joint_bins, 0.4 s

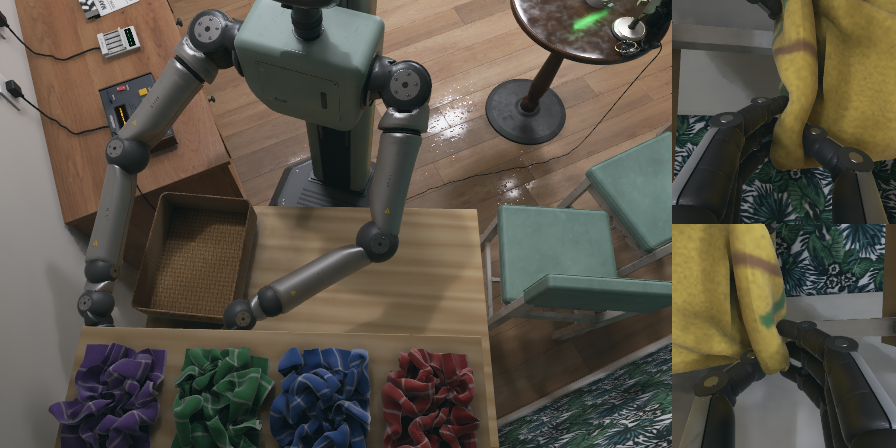R joints 71 26 -82 42 5 23 76, 913 -146 952, 78 62 -6, 4 4 100, 5, tips 0 -16 146, 23 2 147, 0 7 148, -23 1 146. L joints 62 11 -77 62 20 -32 60, 874 -16 942, 97 -21 -7, -7 2 -100, 7, tips 0 15 145, 23 -3 147, 0 -10 148, -23 -7 147. Torso joints 632. Base. Camera 756 330 2008, -35 -15 -93, -33 94 -3

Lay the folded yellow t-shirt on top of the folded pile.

127 141 119 150 124 116 131 0 128 128 128 128 128 128 128 128 128 128 128 128 122 131 130 140 123 117 126 0 128 128 128 128 128 128 128 128 128 128 128 128 128 128 128 128
